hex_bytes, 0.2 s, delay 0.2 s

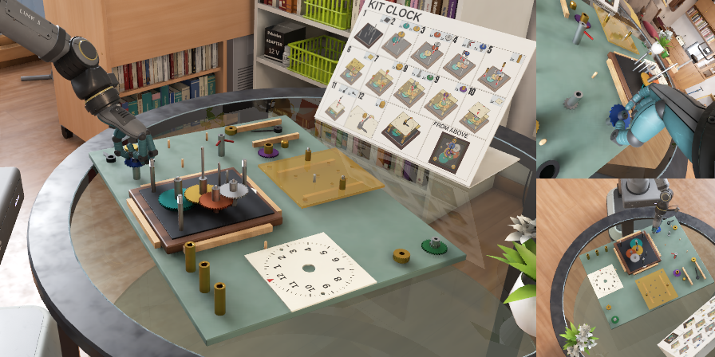R -231 603 1118, 0 100 0, 88 0 -47, 13, tips 14 21 90, 14 58 92, 5 37 63. Base. Camera 649, 1 49 87, 100 -3 0

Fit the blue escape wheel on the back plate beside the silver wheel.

800800800800800800ED37FF8218008007DF7FE800800800800800800
